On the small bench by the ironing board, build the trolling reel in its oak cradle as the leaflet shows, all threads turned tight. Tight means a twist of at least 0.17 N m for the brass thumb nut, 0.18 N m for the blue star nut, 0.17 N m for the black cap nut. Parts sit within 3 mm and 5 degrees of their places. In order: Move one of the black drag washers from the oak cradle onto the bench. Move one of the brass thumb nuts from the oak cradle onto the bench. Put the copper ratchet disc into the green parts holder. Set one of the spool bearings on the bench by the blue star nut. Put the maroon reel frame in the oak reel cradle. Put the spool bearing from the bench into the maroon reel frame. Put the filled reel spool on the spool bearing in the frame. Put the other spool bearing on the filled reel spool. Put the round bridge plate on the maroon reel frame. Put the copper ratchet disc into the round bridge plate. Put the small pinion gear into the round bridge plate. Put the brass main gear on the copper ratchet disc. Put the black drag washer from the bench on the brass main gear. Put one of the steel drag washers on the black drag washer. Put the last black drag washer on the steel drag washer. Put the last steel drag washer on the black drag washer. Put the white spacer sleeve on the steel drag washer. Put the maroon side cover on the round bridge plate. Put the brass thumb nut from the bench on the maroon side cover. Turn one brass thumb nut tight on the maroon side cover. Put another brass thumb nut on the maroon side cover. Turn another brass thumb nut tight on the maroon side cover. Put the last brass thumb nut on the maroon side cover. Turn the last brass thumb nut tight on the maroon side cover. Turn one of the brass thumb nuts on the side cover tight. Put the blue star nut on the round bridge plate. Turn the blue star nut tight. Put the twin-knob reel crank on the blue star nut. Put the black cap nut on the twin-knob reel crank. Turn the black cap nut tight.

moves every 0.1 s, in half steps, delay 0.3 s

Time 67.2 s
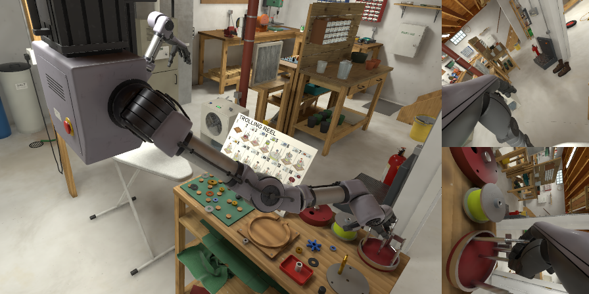C531 R653673418564574481528500596000t515540624i521551623m505555625r489540559l473538554e539618396 L457595610500600500427500431096t515512623i526395624m505394625r484394622l460398603e412610552

R504446499t502523489i499491496m500484490r500501499l500501498
R504426499t502525488i499489495m500482489
R500412500t502526488m500481489r500502499l500501499
R498396500
R482400503t502525488
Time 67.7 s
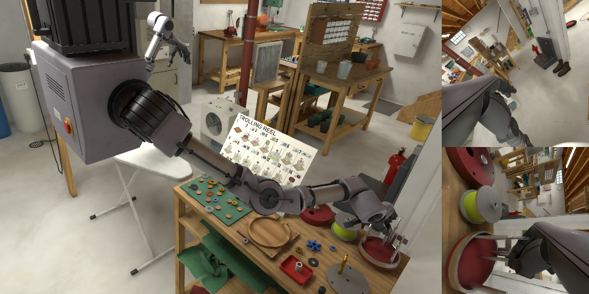C531 R653668418564574481528500596000t516541623i521551624m505555626r488541557l473539552e538619394 L457595610500600500427500431096t515512623i526395624m505394625r484394622l460398603e412610552

R453418510t501522490i499488495m500480488
R423450515
R404484520500498500500
R396508522t501524489i499486494m500480488
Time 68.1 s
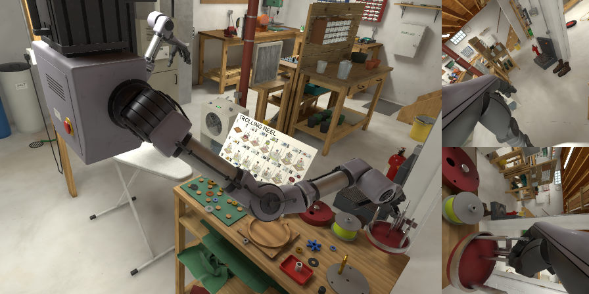C531 R652649419564574481528500596000t516543623i521550624m505555626r488543556l472540551e538619387 L457595610500600500427500431096t515512623i526395624m505394625r484394622l460398603e412609552

R392518522500498500500
R394518522
R394516522500498500500m500479486
R396516522
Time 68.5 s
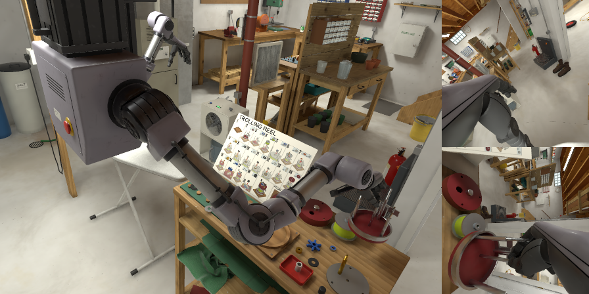C531 R634644422565574481528500596000t516542623i521551624m505555626r488543556l472540551e529625371 L457595610500600500427500431096t515512623i526395624m505394625r484394622l460398603e412609552

R394518522502498500500
R396518522502498502500
R396516520500498502500
R396516522500498500500
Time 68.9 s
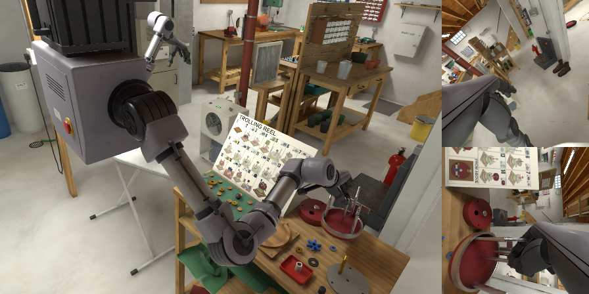C531 R611647427565574482527500596000t516542623i521550625m505554626r488543556l472540551e518628359 L457595610500600500427500431096t515512623i526395624m505394625r484394622l460398603e412609552

R396518522500498500500
R396518522
R394518522500498500500
R398520521
